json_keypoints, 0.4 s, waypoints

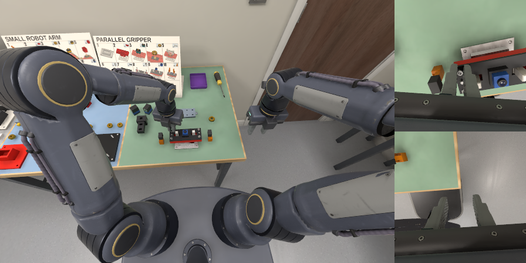R 337 -249 172, 0 0 -100, 0 -100 0, 40. L 431 81 79, 0 0 -100, -30 -96 0, 9. Base. Head -4 58. Camera 41 -6 671, 53 -4 -85, -7 -100 0
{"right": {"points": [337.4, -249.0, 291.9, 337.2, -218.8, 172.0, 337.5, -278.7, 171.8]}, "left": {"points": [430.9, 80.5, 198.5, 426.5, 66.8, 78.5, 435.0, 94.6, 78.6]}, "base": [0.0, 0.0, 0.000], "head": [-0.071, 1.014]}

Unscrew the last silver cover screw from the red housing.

{"right": {"points": [337.5, -248.9, 292.0, 337.3, -218.6, 172.1, 337.5, -278.6, 171.9]}, "left": {"points": [429.9, 86.1, 198.0, 437.3, 75.4, 78.0, 421.7, 96.3, 78.0]}}
